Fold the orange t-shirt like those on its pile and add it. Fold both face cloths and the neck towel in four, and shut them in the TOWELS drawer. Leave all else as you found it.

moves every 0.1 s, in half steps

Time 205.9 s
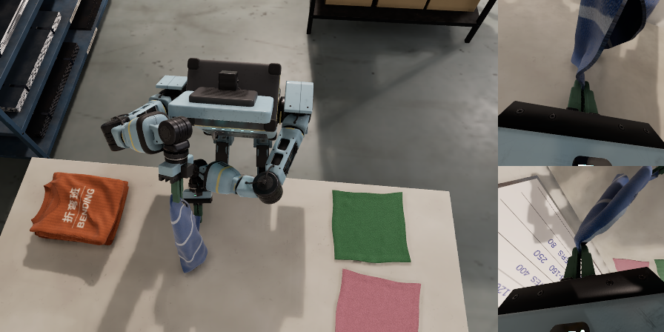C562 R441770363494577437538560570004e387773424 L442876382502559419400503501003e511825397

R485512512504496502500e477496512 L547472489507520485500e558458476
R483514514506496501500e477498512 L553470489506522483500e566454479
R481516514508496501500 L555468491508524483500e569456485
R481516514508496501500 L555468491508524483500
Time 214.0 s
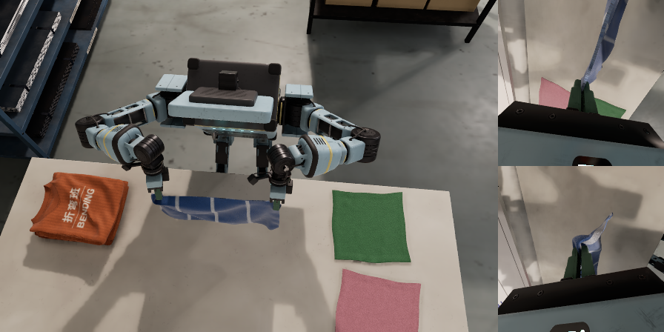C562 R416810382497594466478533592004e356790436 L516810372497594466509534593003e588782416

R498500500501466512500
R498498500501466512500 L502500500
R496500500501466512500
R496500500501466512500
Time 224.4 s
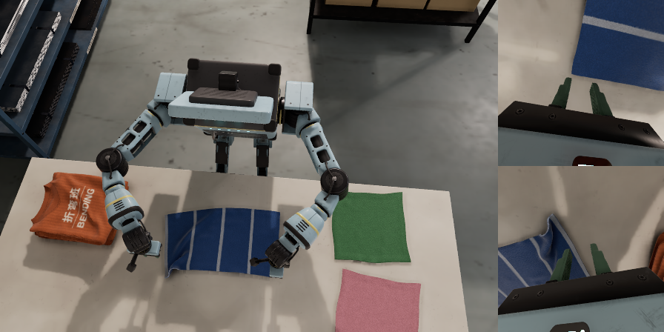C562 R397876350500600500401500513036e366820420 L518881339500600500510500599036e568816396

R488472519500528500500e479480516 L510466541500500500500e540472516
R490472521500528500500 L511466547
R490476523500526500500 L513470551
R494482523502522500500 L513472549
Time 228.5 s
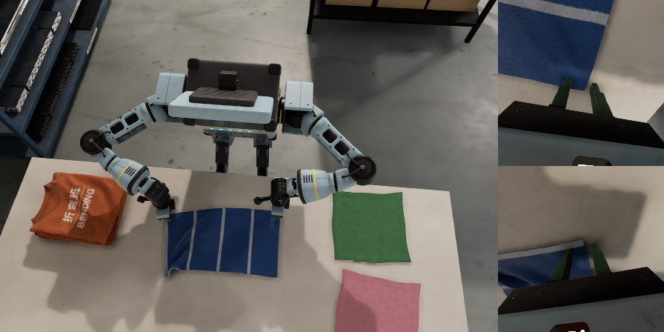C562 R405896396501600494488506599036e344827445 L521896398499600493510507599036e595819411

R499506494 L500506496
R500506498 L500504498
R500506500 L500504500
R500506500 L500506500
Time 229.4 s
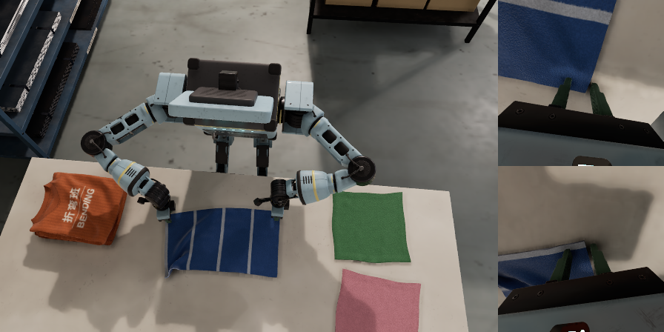C562 R405898395501600493488507599036e344828445 L521898397499600493510508599036e594821411

R500506500500500500492 L500506500502500500492
hold
R500506500502500500500
hold
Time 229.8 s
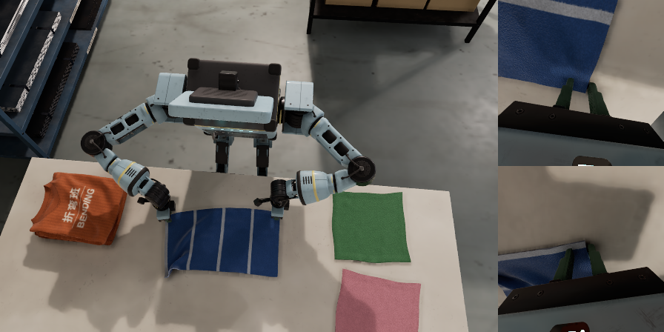C562 R405898395501600492488508599028e344828445 L521898397499600493510507599028e594821411

R500506502502500500490 L500506502500500500490
R500506502502500500490 L500504502502500500490
hold
L500506502
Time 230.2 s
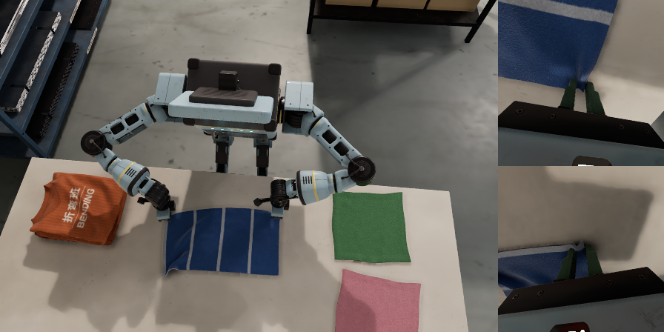C562 R405898395501600493488507599019e344828445 L521898397499600493510507599019e594820411

R498506502502500502492 L500506502502500500493
hold
hold
R500506500
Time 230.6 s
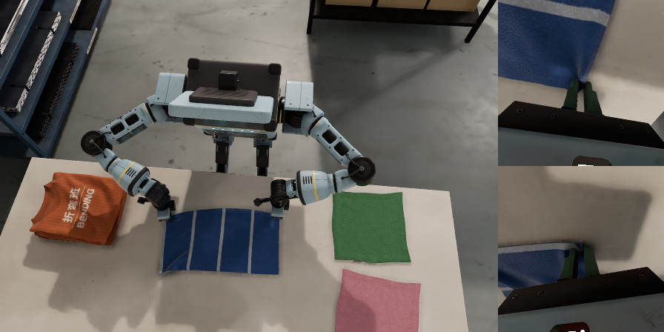C562 R405897395501600493488507599013e344828445 L520898397499600493510508599012e594821411

R500506500500500500493 L502506502502500500494
R500506500500500500494 L502506502502500500494
hold
hold
R498508504
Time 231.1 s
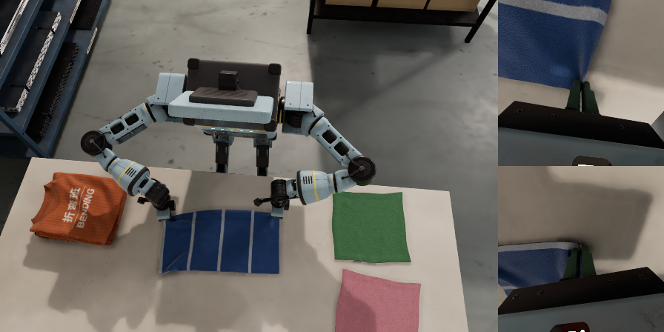C562 R405897395501600492488508599006e344827445 L520898397499600493510508599005e594820411

L500506502502500498490
R500506502
hold
hold
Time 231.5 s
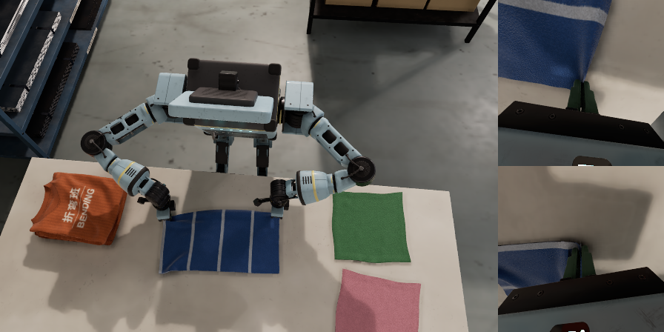C562 R405897395501600492488508599005e344827445 L520898397499600493510507599004e594820411

hold
hold
R498508504
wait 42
R499506508 L502504504
R499504514 L502502504
R500502520 L503498506
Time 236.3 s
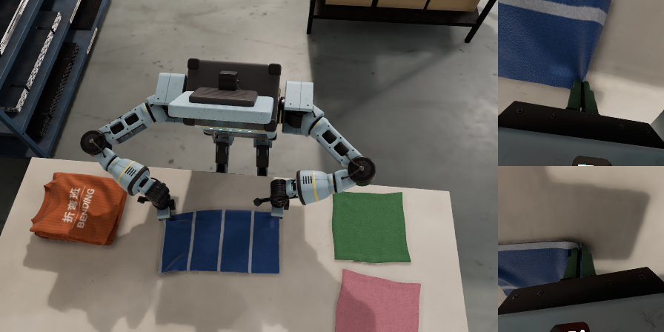C562 R405897396501600492488508599005e344827445 L521897397499600493510507599004e594820411

R498498524502502500500 L503496508
R499496530 L503494508
R501496532502504500500 L501494506
R501496534504510500495 L501494508504500500500
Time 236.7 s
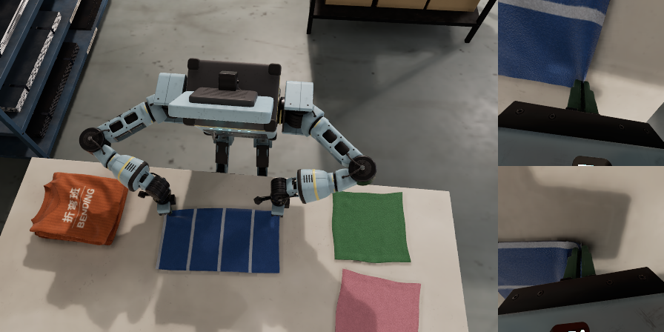C562 R405896402501600493490507599005e342827448 L521896399500600493510507599004e595820411

R501496534506514501500 L503496510506500499500
R502496536508516501500 L503496510506500499500
R501498534508518499500 L501496510506500499500
R501498532506516499500 L501498510506500499500
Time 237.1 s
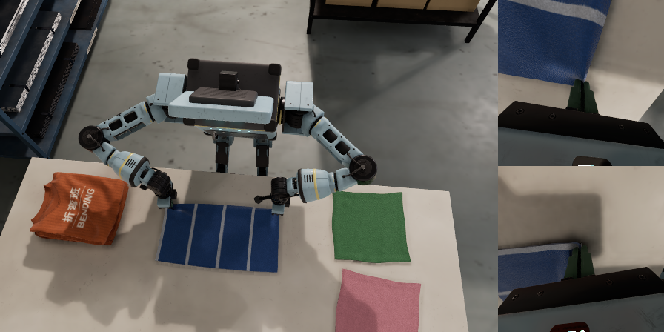C562 R406895409501600498501502600003e341827451 L521895401500600497510503599004e595819412

R501498528504514502500 L501500508506500499500
R502500520504510502500 L503500506
R501500514504508500500 L502500504504500500500
hold
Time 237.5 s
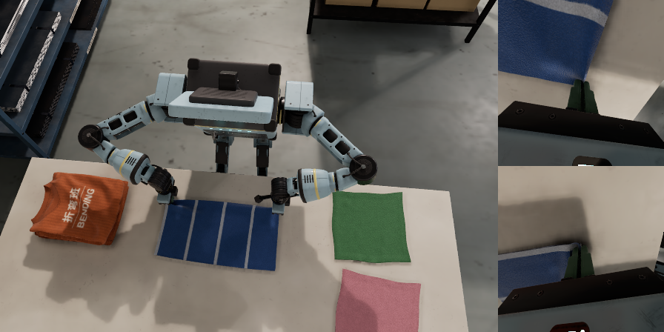C562 R406895414500600501509499600003e340828452 L522895402500600500510500600004e595819412

hold
R500502500
hold
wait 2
R500494496 L500494496
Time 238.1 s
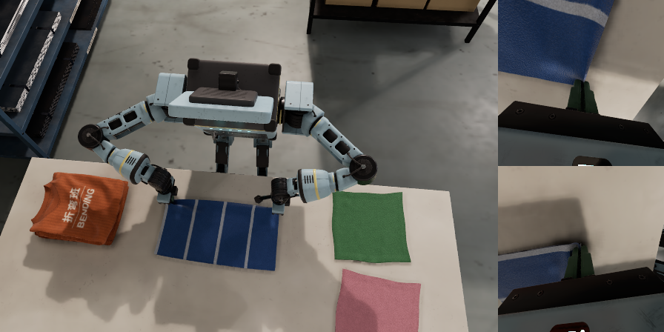C562 R406895414500600501510499600003e340828452 L522895402500600500510500600004e595820412

R499488492 L499486490
R497482486 L498478482
R496476480 L498474478
R495470474e507482487 L495468470
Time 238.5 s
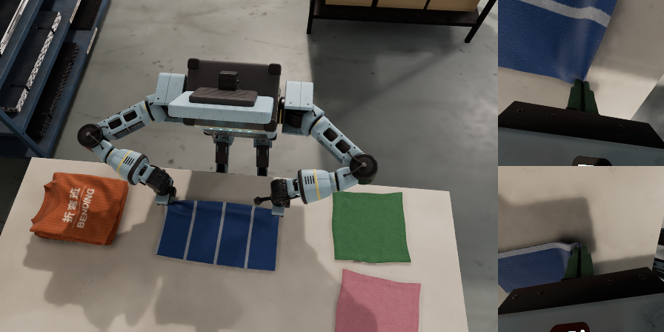C562 R406890411501600501510499600003e340826451 L521890398500600500510500600004e595817412

R495468470e505480487 L495464466
R495470466 L496466462
R495472466 L496468460
R495472464 L496470460
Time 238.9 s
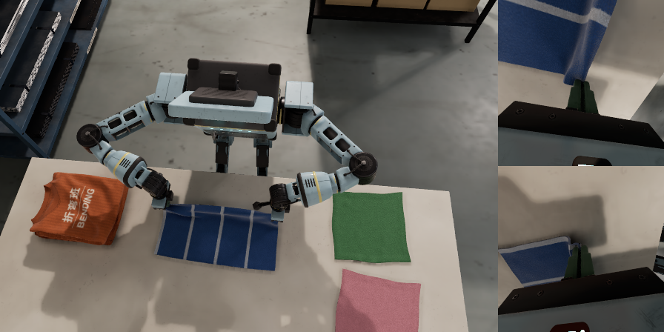C562 R405884404501600501510499600003e342823449 L520882390500600501510499600004e593814410

R495474464 L494470458e487478491
R494474462 L494472454
R494476460 L496474454
R494480458 L496476454
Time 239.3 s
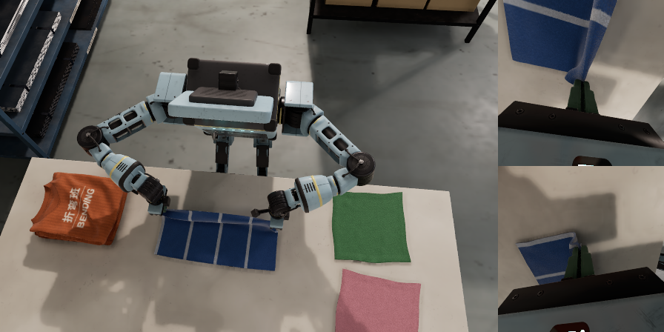C562 R403878395501600501510498600003e344821445 L519876380500600501510499600004e590810408

R492484459 L495480452
R492490459 L493490452
R494498460 L493498452
R494508460 L495508452
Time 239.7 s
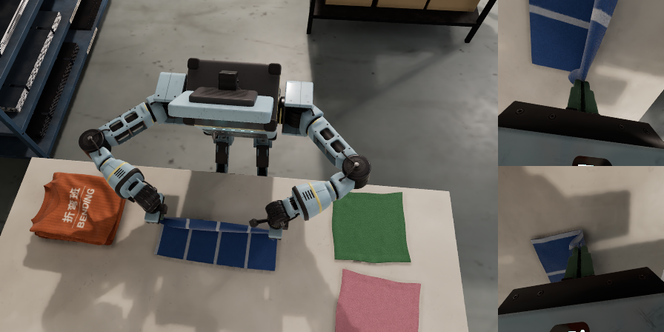C562 R402877386501600501510498600003e346820441 L517874370500600501510499600004e586810405

R492514461 L495516452
R492520459 L495524452e476510484
R494524460e516502478 L496528454e474508484
R494526462 L494528456
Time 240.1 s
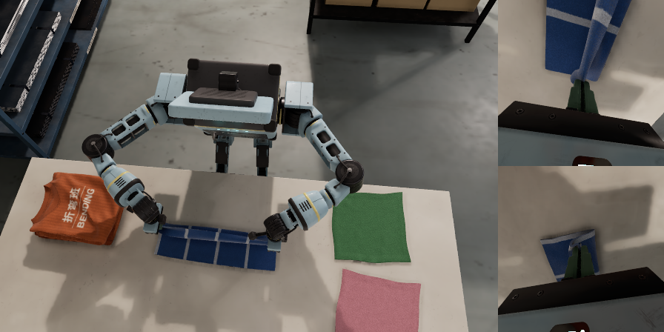C562 R401881378501600502510498600003e350822436 L516880360500600501510499600004e581812402

R492524463 L494528458
R493528465 L496532460
R495528466 L496532460
R495530468 L496534460
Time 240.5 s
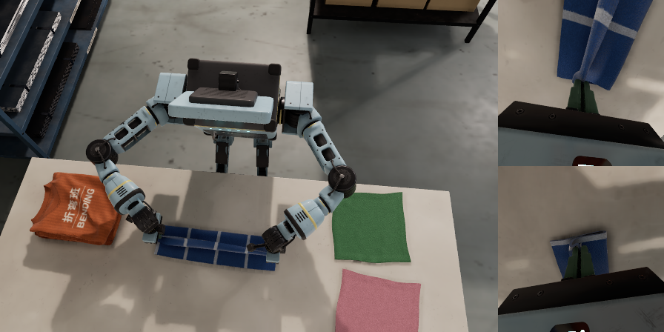C562 R400887370501600502510498600003e353824432 L515886351500600501510499600004e575816399

R495532468 L497536464
R495530472 L495534470
R496526478 L497530474
R496520484 L498524480
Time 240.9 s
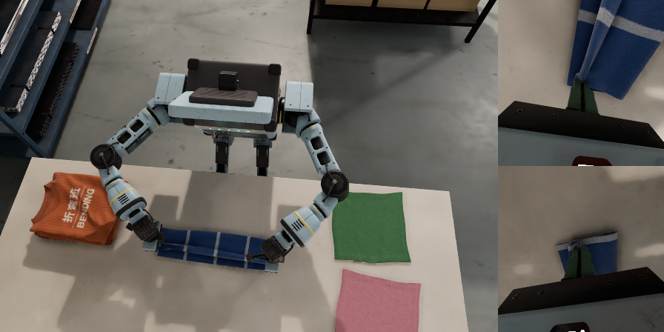C562 R399893365501600501510498600003e357827429 L514893345500600501510499600004e569821396

R497516490 L499516486
R497510494 L499510494
hold
hold
hold
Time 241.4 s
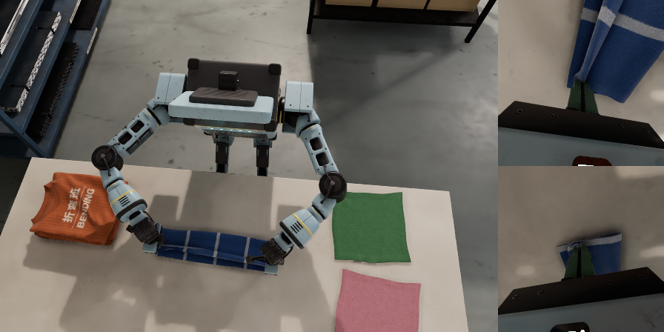C562 R399894363501600501510499600003e358828428 L514895344500600501510499600004e568823396

R500500500500500500500
hold
hold
hold
R498502500500500500510 L502500498500500500510
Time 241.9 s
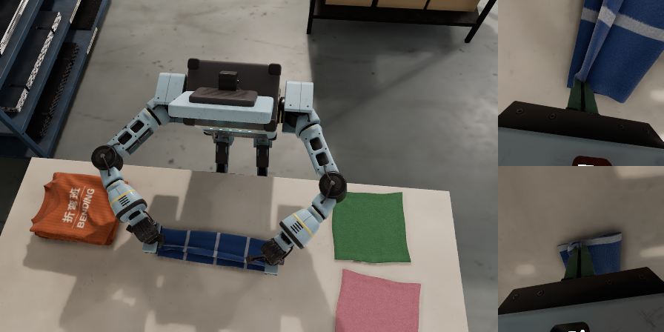C562 R399894363501600501509499600003e358828428 L514895344500600501510499600004e568823396

R498504498500502502505 L502500498500500500505
R498504496500502502514 L500500496500500500511
R499500492 L497498492
R499494486500500500520 L497496486500500500514
